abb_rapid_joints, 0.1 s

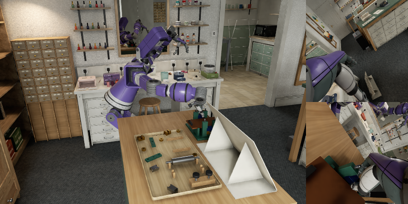R joints 119 67 -89 55 133 -91 -127, 530 -435 944, 37 13 -92, -31 95 1, 9, tips 16 31 124, 16 64 125, 7 45 63, -10 43 56. L joints 147 78 -64 112 85 -114 47, 402 380 1205, 0 0 -100, -94 -34 0, 96, tips 15 12 123, 21 -106 124, 4 -106 125, -13 -107 122. Torso joints 373. Base. Camera 374 -1795 1580, -11 92 -37, 99 11 -2
T_ROB_R: MoveAbsJ [119.3,66.6,-89.4,55.0,132.9,-91.0,-127.5], vmax, fine, tool0;
T_ROB_R: g_MoveTo 8.7;
T_ROB_R: Set_thumb [15.9,30.6,123.7];
T_ROB_R: Set_index [16.1,63.6,125.0];
T_ROB_R: Set_middle [6.5,44.9,62.7];
T_ROB_R: Set_ring [-10.1,42.7,55.8];
T_ROB_L: MoveAbsJ [147.2,77.6,-63.6,112.0,84.6,-113.9,47.2], vmax, fine, tool0;
T_ROB_L: g_MoveTo 96.0;
T_ROB_L: Set_thumb [15.1,12.0,123.1];
T_ROB_L: Set_index [21.1,-105.7,124.2];
T_ROB_L: Set_middle [4.0,-106.2,125.3];
T_ROB_L: Set_ring [-12.5,-106.9,121.6];
Set_torso [373.3];
Set_base [0.0,0.0,0.0];

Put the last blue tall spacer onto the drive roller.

T_ROB_R: MoveAbsJ [118.6,66.6,-89.3,54.8,133.0,-90.6,-127.9], vmax, fine, tool0;
T_ROB_R: g_MoveTo 0.0;
T_ROB_R: Set_thumb [21.1,69.6,103.6];
T_ROB_R: Set_index [23.2,23.3,102.1];
T_ROB_R: Set_ring [-10.0,42.2,56.1];
Set_base [-0.2,0.0,0.0];
